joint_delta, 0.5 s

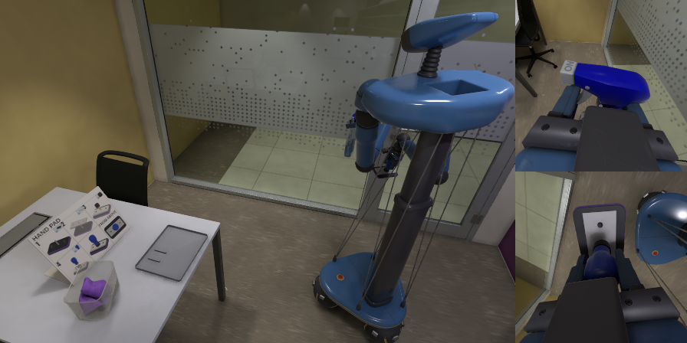R joints 6 -26 131 0 -91 84, 325 -242 205, 25 -2 -97, -97 -1 -25, 46. L joints -55 17 113 -74 -109 53, 473 9 466, 70 58 -41, 64 -77 0, 62. Torso joints 801. Base. Camera -978 1106 1281, 78 -27 -56, -32 -95 0

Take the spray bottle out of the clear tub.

R498499502499500502490 L500500502500500499498 B500494496
